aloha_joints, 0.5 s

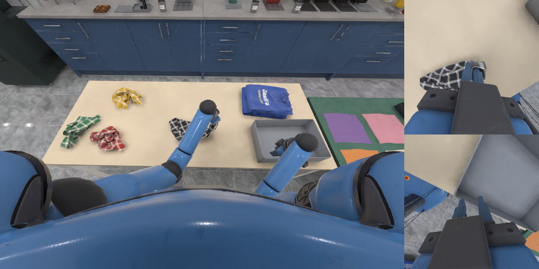R joints 38 -5 127 8 -112 -75, 357 -397 162, 21 0 -98, 64 -76 14, 30. L joints -31 20 95 -2 -92 -21, 553 -65 175, 35 -18 -92, -76 -63 -17, 6. Torso joints 743. Base. Head 0 62. Camera 94 0 850, 47 0 -88, 0 -100 0
[-0.548, 0.352, 1.655, -0.031, -1.605, -0.374, 0.07, 0.666, -0.090, 2.222, 0.139, -1.962, -1.316, 0.32, 0.743, 0.000, 0.000, 0.000, 0.002, 1.083]

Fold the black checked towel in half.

[-0.584, 0.475, 1.260, 0.082, -1.431, -0.336, 0.04, 0.683, -0.078, 2.210, 0.141, -1.964, -1.390, 0.32, 0.743, 0.000, 0.000, 0.000, 0.002, 1.083]
